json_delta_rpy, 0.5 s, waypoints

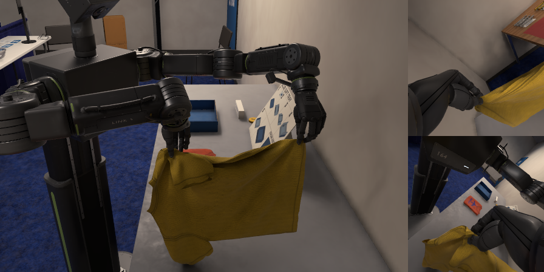R 433 -69 367, 0 1 -100, -60 80 1, 0, tips 12 28 104, 18 40 105, 4 42 107, -10 39 102, -23 40 92. L 690 123 397, -1 0 -100, -68 73 1, 0, tips 13 -36 104, 18 -45 106, 2 -40 105, -11 -39 102, -23 -40 92. Base. Camera 939 -651 808, -51 73 -46, 82 58 1

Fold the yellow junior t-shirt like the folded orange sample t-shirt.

{"right": {"position": {"x": 0.3, "y": 1.0, "z": 0.3}, "rotation": {"roll": -0.3, "pitch": 0.0, "yaw": 0.0}, "thumb": {"thumb_x": 5.8, "thumb_y": 38.7, "thumb_z": -22.3}, "index": {"index_x": -4.3, "index_y": -21.9, "index_z": -13.0}, "middle": {"middle_x": 0.9, "middle_y": -15.3, "middle_z": -8.7}, "ring": {"ring_x": 0.1, "ring_y": -0.2, "ring_z": -0.2}, "little": {"little_x": 0.0, "little_y": 0.3, "little_z": 0.0}}, "left": {"position": {"x": 0.2, "y": 1.6, "z": 0.1}, "rotation": {"roll": -0.1, "pitch": -0.3, "yaw": 0.1}, "thumb": {"thumb_x": 6.5, "thumb_y": -36.5, "thumb_z": -24.1}, "index": {"index_x": -3.0, "index_y": 25.2, "index_z": -13.3}, "middle": {"middle_x": 3.0, "middle_y": 9.3, "middle_z": -5.4}, "ring": {"ring_x": 0.0, "ring_y": -0.4, "ring_z": -0.4}, "little": {"little_x": -0.1, "little_y": -0.4, "little_z": 0.0}}, "base": {"forward": 0.1, "left": 0.0, "turn_left": 0.0}}
